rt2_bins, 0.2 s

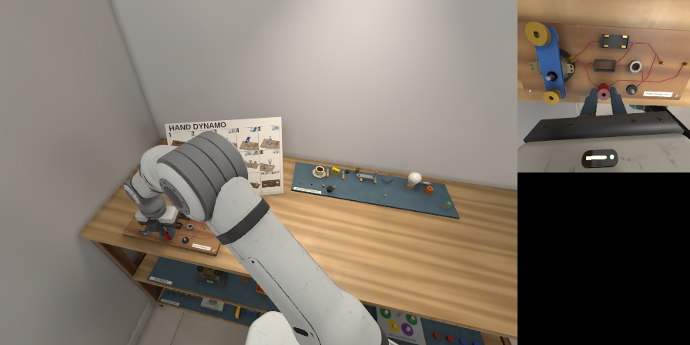R 327 554 49, 0 0 -100, 14 -99 0, 23. Base. Camera 3 169 730, 69 16 -71, 23 -97 0

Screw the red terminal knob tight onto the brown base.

0 128 128 128 128 128 38 255 128 128 128
